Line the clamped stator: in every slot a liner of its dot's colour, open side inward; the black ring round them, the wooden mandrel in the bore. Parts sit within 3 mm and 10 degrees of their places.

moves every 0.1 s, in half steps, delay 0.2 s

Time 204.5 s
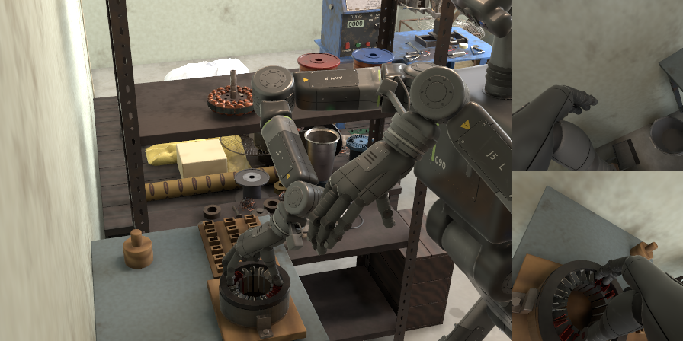C530 R500721515501600502401500510086t516496625i524596625m506596626r490540566l479539559e511645584 L536634437500600500594500534096t515512623i521394624m504394625r487393622l472396602e608626399

Rt500511502i500493501m500493500r500501498l500500498
R498490502t500515502i499492501m500492500r500500497l501500497
R495476505t501517501i499491500m500491499r500500497e499480506
R474468520t500513500i500494500m499493499r500500497l501501497e501474522
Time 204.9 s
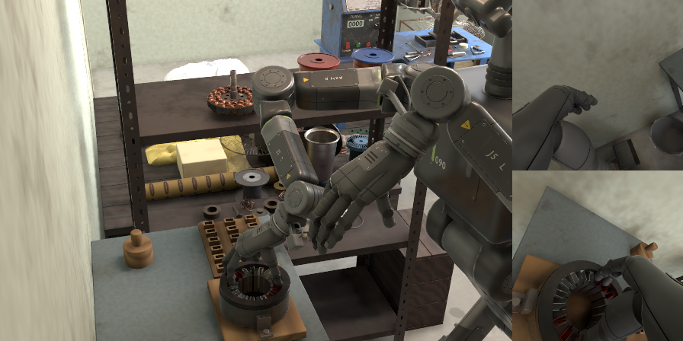C530 R500721515500600502400500510080t515498626i524592626m507593626r490540565l478539559e511645584 L536634437500600500594500534096t515512623i521394624m504394625r487393622l472396602e608626399

R443468540t500510498i500494499m500494499r500500497e503474551
R413478559t499483497i501500499m500498500r500500504l500500503e507482566
R391488572t500486498i501496500m500494501e511486573
R380494579498500500500t500494499i500495500m500490501l500499504e514494571
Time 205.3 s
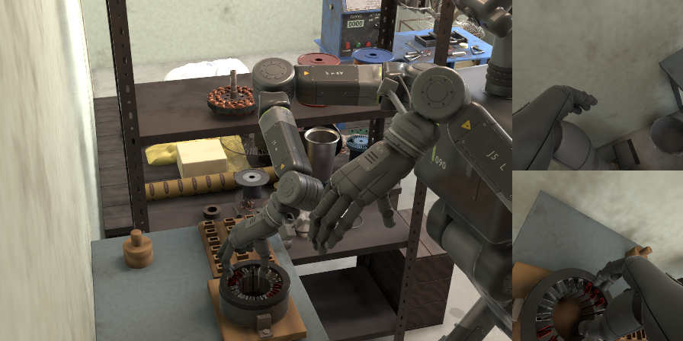C530 R495716518500600502401500510051t515517627i523582626m506583625r490540561l479540555e511641589 L536634437500600500594500534096t515512623i521394624m504394625r487393622l472396602e608626399

R379496581t500508499i500495500m500495500e514496560
R380498579t500510500i500495500m500495500e513498548
R380500579498500502500t500511500i500495500e510506537
R385494573t500502500i500498500m500498500e507504523
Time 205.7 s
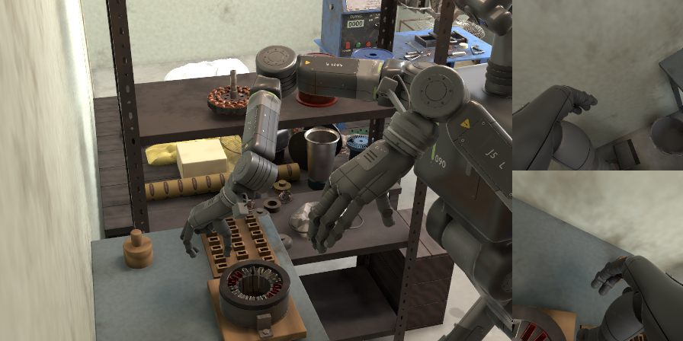C530 R472715533501600501400501510053t515508625i524577625m506575625r490540566l479539560e514639602 L536634438500600500594500534096t515512623i521394624m504394625r487393622l472396602e608626399

R395498569t500510498i499494499m500494498r500500498l500501498e505508513
R407496560t500502500i500499500m500499500r499500500l500501500e500510500
R420498553498500502500t500501500e496510493
R436498541t500506500i500497500m500499500r500500499l500499500
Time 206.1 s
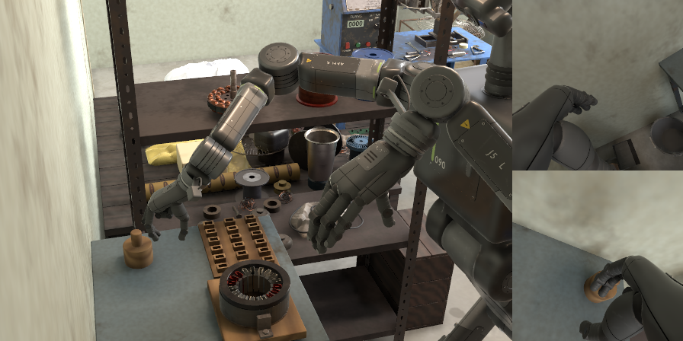C530 R449715547501600501400500510040t515517624i523573625m506571625r490540566l479539559e515640607 L536634438500600500594500534096t515512623i521394624m504394625r487393622l472396602e608626399

R448500534t500502500i500501500m500501500r501500500l500499500
R463500525i500501500
R475502518r500500501
R488500509
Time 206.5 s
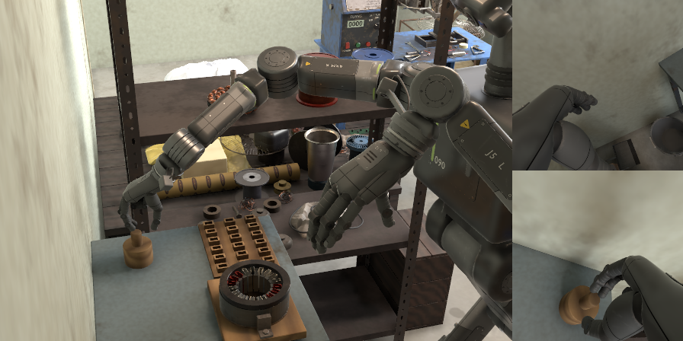C530 R435715557500600500400500510033t515523624i523570625m506570625r490540565l478539559e515642606 L536634438500600500594500534096t515512623i521394624m504394625r487393622l472396602e608626399

hold
hold
R502498500
hold
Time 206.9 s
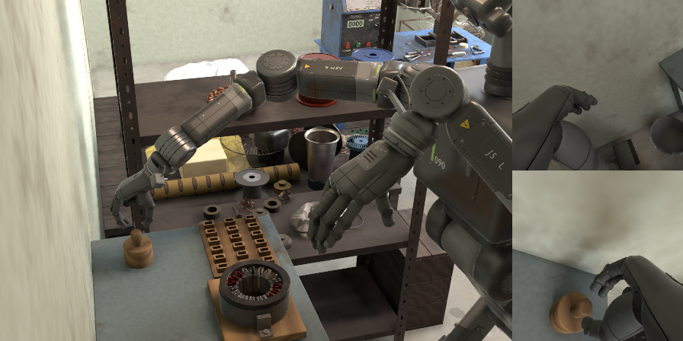C530 R431716559500600500400500510036t515521624i524572625m506572625r490540566l478539559e514643605 L536634438500600500594500534096t515512623i521394624m504394625r487393622l472396602e608626399

R500502502
R500516502
R500530500
R500536500
R500532500t500504500i500497500m500497500
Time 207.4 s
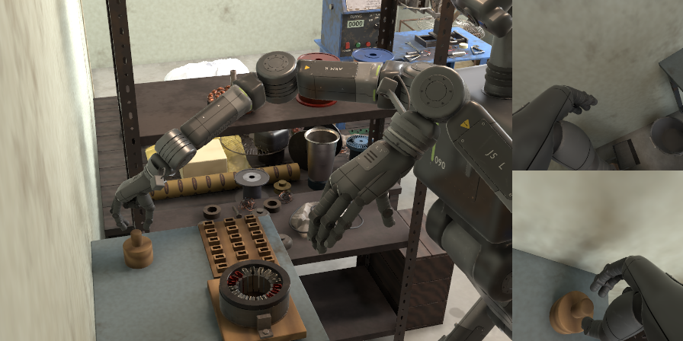C530 R431718559500600500400500510036t515521624i524572625m506572625r490540566l478539559e514644604 L536634438500600500594500534096t515512623i521394624m504394625r487393622l472396602e608626399

R502524502t500505500i500495500m500495500
R502512502t500505500i500495500
R502506502t500504500i500495500m500495500
Rt500504500i500495500m500495500
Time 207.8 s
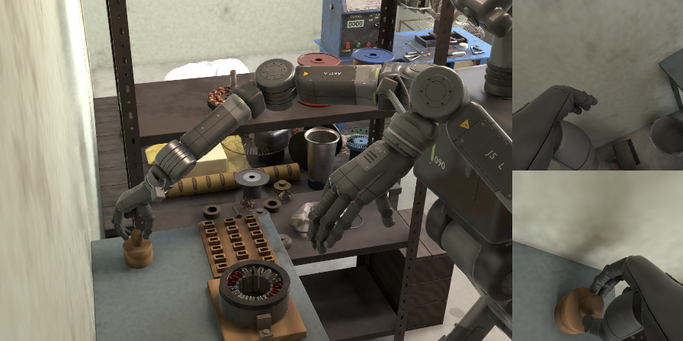C530 R430724559500600500400500510029t515525624i524569625m506568625r490540566l478539559e514648602 L536634438500600500594500534096t515512623i521394624m504394625r487393622l472396602e608626399

Rt500504500
Rt500504499m500499499
Rt501511497i499495498m500496498r500500498l500501498
Rt502518494i499492497m500493497r500500497l501500497
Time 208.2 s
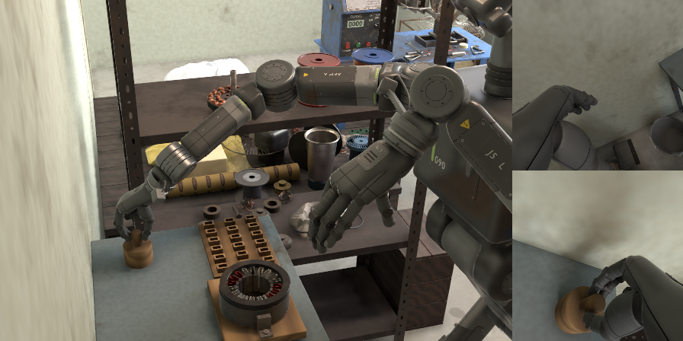C530 R430725559500600500400500510021t515528625i524564626m506564625r490540566l478539559e514648602 L536634438500600500594500534096t515512623i521394624m504394625r487393622l472396602e608626399

Rt502518494i499492497m499492497r500500497l501501497
Rt501518494i499490497m499491497r500500497l501501497
R502496500r500500497
Rr500500497l500500498
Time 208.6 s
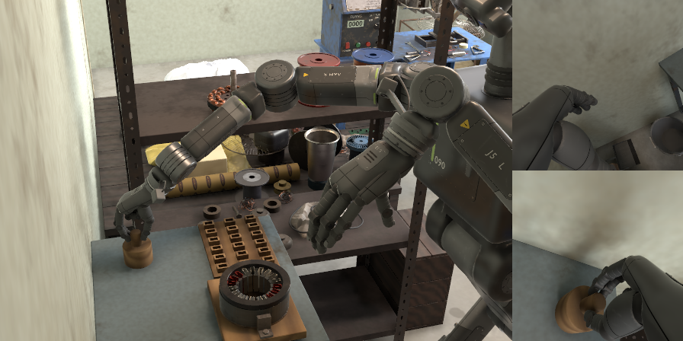C530 R430725559500600500400500510018t516530624i524564625m506563625r490540563l479540556e514648602 L536634438500600500594500534096t515512623i521394624m504394625r487393622l472396602e608626399

Ri498490497r500500497l500500498
R502496500
Rr500501497l500501498
hold
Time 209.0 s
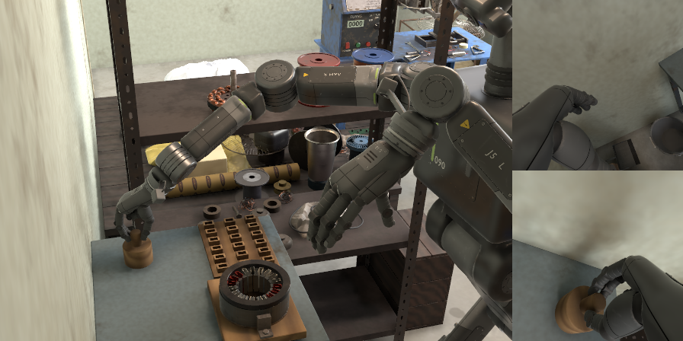C530 R430725559500600500400500510018t515530624i524563625m506563625r490540559l479540553e514648602 L536634438500600500594500534096t515512623i521394624m504394625r487393622l472396602e608626399

R502496500
R502486500r499501499l500501499
R502472500
R502444502e500470510
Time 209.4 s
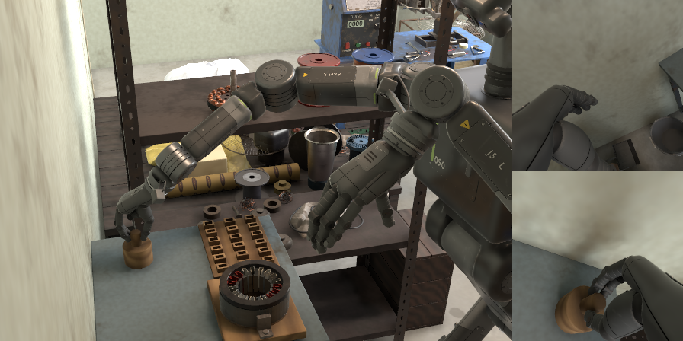C530 R430725559500600500400500510018t515530624i524564625m506563625r491541557l479541552e514648602 L536634438500600500594500534096t515512623i521394624m504394625r487393622l472396602e608626399

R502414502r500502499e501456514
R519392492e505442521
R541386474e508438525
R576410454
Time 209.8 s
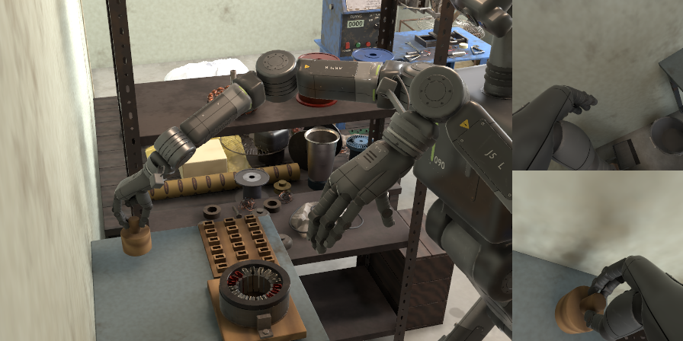C530 R431713559499600500400499510018t515530624i524564625m506563625r490542556l478542551e514643604 L536634438500600500594500534096t515512623i521394624m504394625r487393622l472396602e608626399

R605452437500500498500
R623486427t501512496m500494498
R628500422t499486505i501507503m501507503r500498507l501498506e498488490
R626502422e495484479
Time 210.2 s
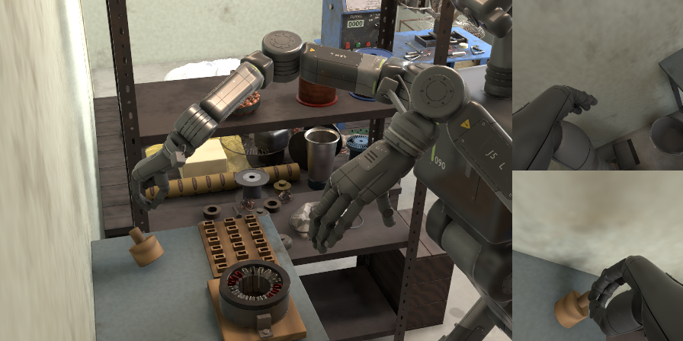C530 R446698549499600500400499510000t516545619i523555623m505555622r490543556l478542551e517633610 L536634438500600500594500534096t515512623i521394624m504394625r487393622l472396602e608626399

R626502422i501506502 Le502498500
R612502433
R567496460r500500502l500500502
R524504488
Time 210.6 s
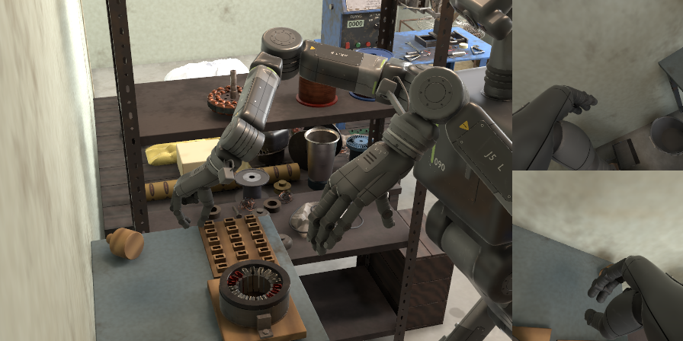C530 R471698533499600500400499510016t515531624i524562625m506562625r490541563l479540557e516630607 L536634438500600500594500534096t515512623i521394624m504394625r487393622l472396602e608627399

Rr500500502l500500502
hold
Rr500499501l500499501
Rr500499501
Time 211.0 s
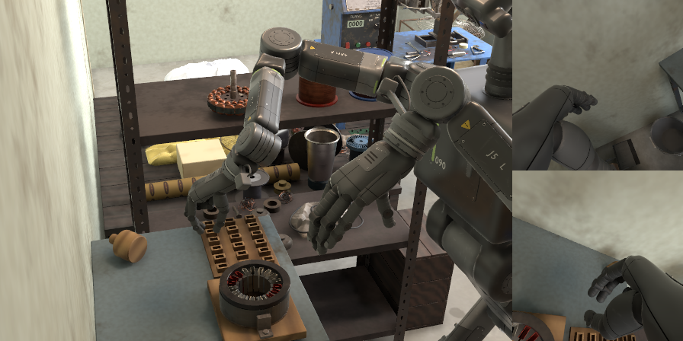C530 R476699530500600500400500510017t515530624i524563625m506563625r490541565l479540559e515629603 L536634437500600500594500534096t515512623i521394624m504394625r487393622l472396602e608626399

R500498502t500497500i500503500m500504500
R490502509502492502500t500492500i500509500m500509500
R475508518505484503500t500486500i500514500m500514500
R456514531507474505500t500483500i500517500m500516500
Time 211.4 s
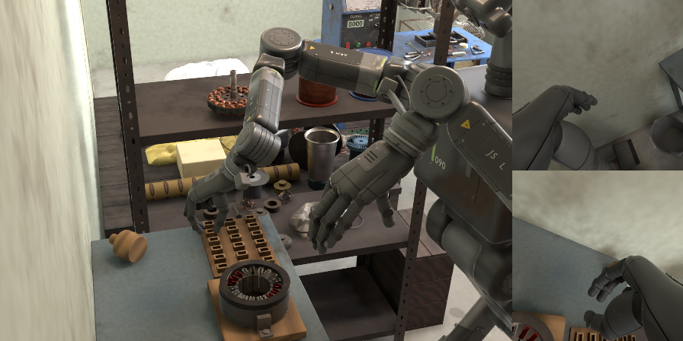C530 R476699530500600500400500509021t515529624i524564625m506565625r490540566l478539560e515629603 L536634438500600500594500534096t515512623i521394624m504394625r487393622l472396602e608626399

R441518538508464506500t500482500i500517500m500517500
R434520544508460508500t500482500i500517500m500517500
R435522546509458510500t500482500i500517500m500517500e512508534
R435522546509460510500t500486500i500513500m500514500
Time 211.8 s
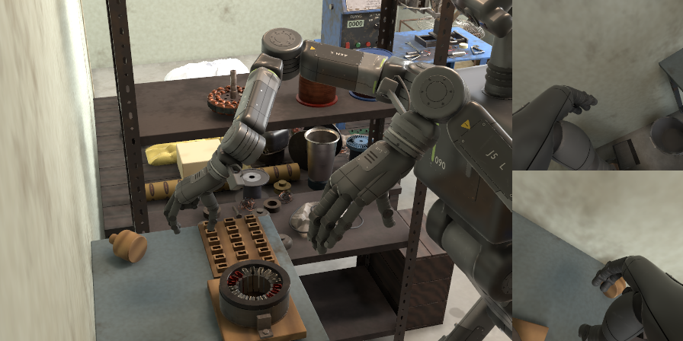C530 R466702536496600505401497489061t515509624i524585626m507585625r490540566l478539560e516631608 L536634438500600500594500534096t515512623i521394624m504394625r487393622l472396602e608626399

R434520544507460511500m500508500
R434522544507458511500
R434524544505458511500
R433522546505458511500
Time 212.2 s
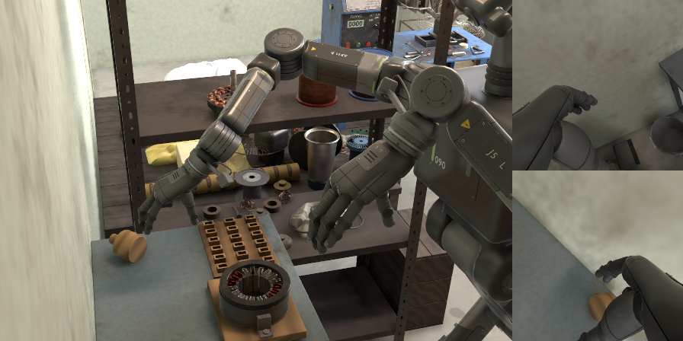C530 R452707545488599508408492462094t515492624i524601626m507601625r490540566l478539560e518633614 L536634438500600500594500534096t515512623i521394624m504394625r487393622l472396602e608626399

R436522545505460511500
R445518539503464512500
R454514531503470512500
R457510528502474510500
